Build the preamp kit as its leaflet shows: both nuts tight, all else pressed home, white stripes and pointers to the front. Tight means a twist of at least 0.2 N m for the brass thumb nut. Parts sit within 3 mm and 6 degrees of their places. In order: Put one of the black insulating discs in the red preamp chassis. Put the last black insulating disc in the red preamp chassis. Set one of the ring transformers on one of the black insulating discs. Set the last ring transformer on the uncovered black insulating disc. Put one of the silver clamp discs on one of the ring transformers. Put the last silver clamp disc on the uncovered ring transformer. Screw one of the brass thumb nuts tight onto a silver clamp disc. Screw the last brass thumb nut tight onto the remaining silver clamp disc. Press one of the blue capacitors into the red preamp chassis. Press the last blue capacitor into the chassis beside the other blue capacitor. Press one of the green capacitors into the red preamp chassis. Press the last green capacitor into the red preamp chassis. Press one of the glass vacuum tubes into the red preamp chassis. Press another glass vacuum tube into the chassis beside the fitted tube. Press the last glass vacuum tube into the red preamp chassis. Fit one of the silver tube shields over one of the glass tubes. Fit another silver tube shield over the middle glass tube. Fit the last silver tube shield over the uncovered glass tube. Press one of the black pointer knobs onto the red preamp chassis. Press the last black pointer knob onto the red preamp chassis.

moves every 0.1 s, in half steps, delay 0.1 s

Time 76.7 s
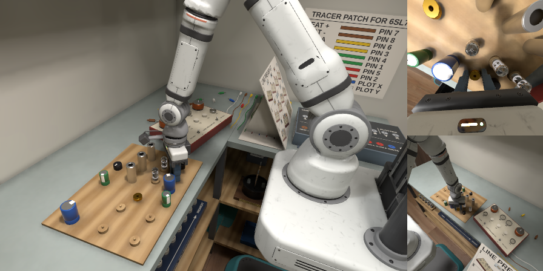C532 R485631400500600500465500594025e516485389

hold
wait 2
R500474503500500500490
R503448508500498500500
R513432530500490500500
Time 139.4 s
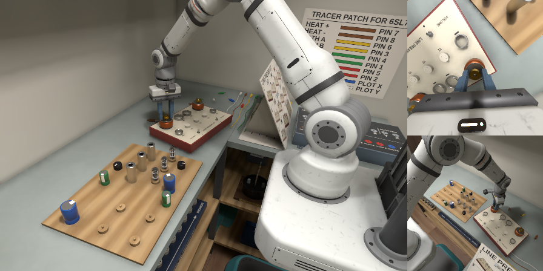C532 R470612466500600500411500454031e523494418

hold
hold
hold
hold
R499500499500508500500
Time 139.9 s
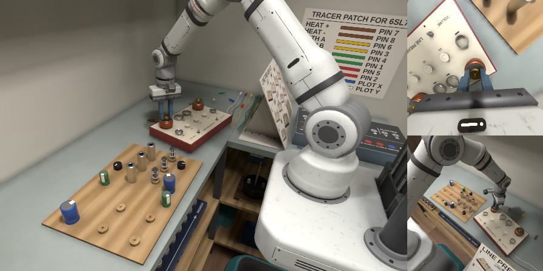C532 R470612466500600500411500454024e523494418

R499500499500546500490
R499500499500588500500
R499500499500608500500
R499500499500612500500
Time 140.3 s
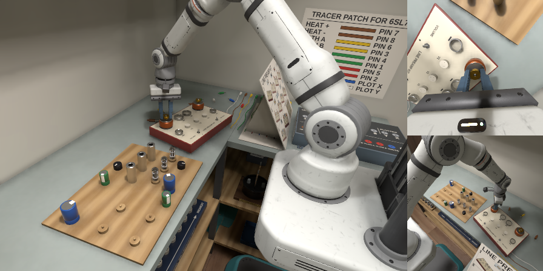C532 R470612466500600500401500485023e523494419

R499500499500612500500
R499500499501612499500
R499500499501612499500
R499500499500612500500
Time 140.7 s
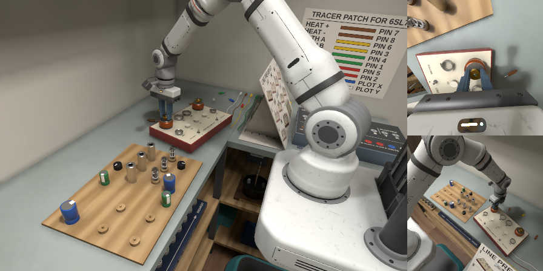C532 R470612466500600500422500563023e523494418

R499500499500612500500
R499500499500612500500
R499500499500612500500
R500500497500614500500
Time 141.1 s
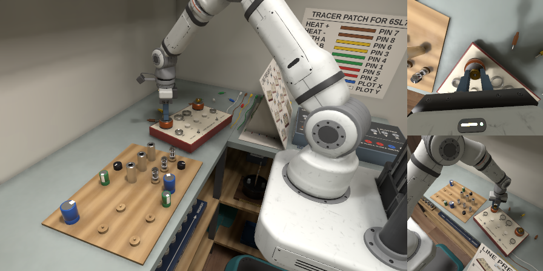C532 R470612466500600500494500600023e523494418

R500500497500614500500
R500500497500612500500
R500500497500612500500
R500500497500612500500
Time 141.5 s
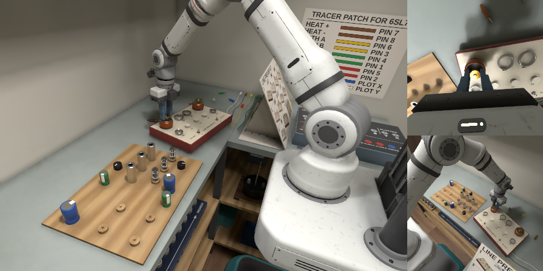C532 R470612466500600500570500571023e523494418

R500500497500612500500
R500500497499612499500
R500500497499612499500
R500500497500612500500
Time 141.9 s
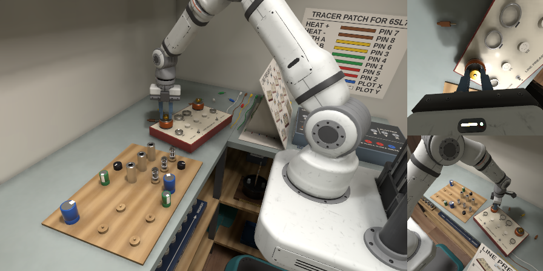C532 R470612466499600500600501496023e523494418

R500500497501612499500
R499500499499612499500
R499500499500612500500
R499500499500612500500
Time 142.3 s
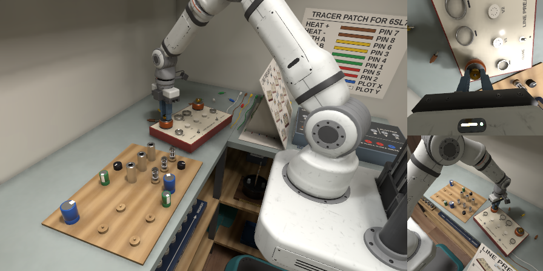C532 R470612466500600500564500423023e523494418

R499500499500612500500
R499500499500606500500
R499500499500576500500
R499500499500540500500
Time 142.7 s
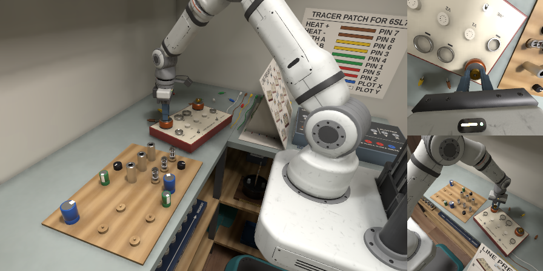C532 R470612466500600500488500401023e523494418

R499500499500516500500
hold
hold
R499500499500500500510
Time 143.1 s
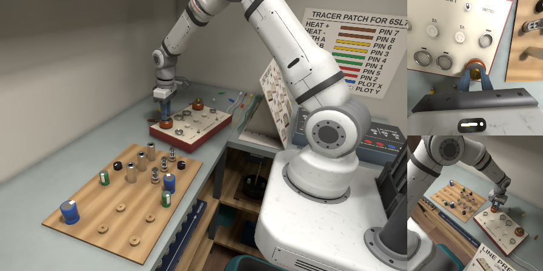C532 R470612466500600500470500405023e523494418

R499500499500500500508
hold
hold
R503500500500494500500
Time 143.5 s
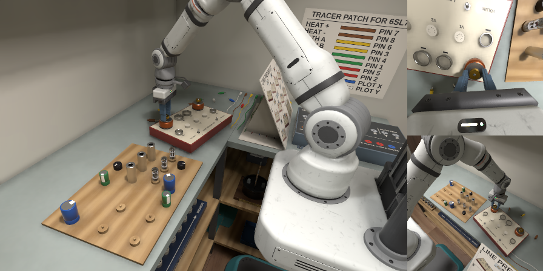C532 R470613466500600500470500405031e523494418

R500500500500454500500
R500498500500412500500
R500500500500394500500
R500500500500390500500
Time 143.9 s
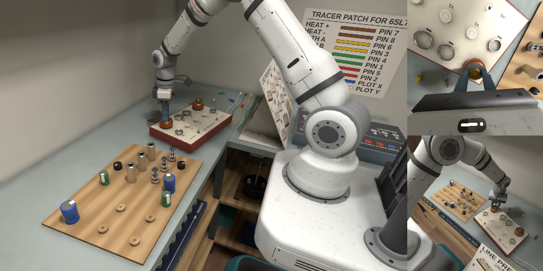C532 R470612466500600500513500401031e523494418

R500500500500388500500
R500498500500388500500
R503498500500390500500
R503500500499390499500
